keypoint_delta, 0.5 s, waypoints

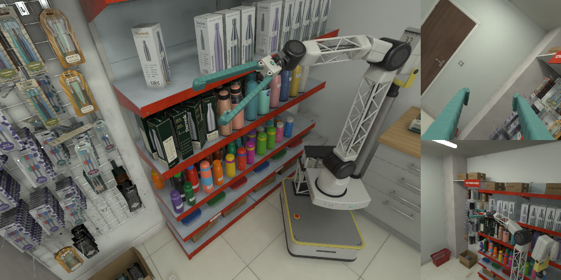R -33 372 687, -82 14 -56, -54 -54 65, 134. Camera 1955, -5 62 78, 100 9 0

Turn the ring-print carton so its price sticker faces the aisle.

R421474605387402563530487660
